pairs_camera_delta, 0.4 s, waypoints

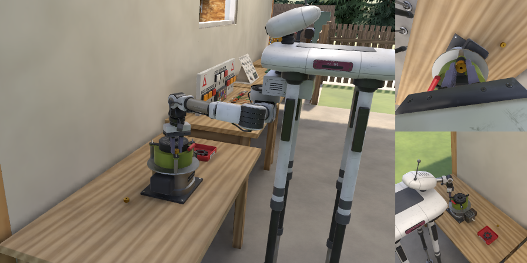R -93 82 1576, -4 94 33, -91 10 -40, 23. Base. Camera 850, 3 -94 -33

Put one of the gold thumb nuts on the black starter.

position x=+0 y=+5 z=+2 rotation rx=+0.0 ry=+0.0 rz=+0.1 grip=-11
